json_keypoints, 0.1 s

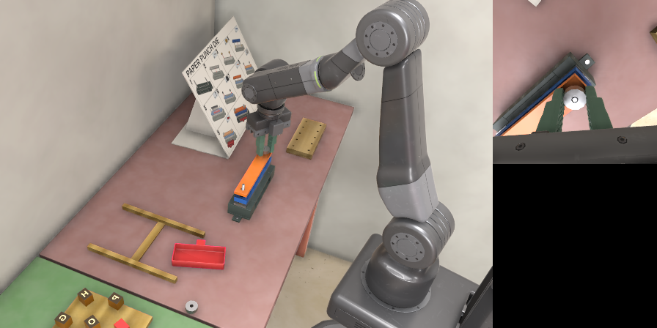R 509 -97 98, 0 0 -100, -40 -92 0, 24. Base. Camera 18 801 908, 40 -65 -65, -82 -57 7
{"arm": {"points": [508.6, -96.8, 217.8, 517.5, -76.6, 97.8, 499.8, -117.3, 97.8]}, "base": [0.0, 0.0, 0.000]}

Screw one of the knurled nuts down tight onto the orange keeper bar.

{"arm": {"points": [509.0, -96.6, 218.1, 516.6, -90.1, 98.1, 501.0, -103.4, 98.1]}, "base": [-0.1, -0.1, 0.000]}
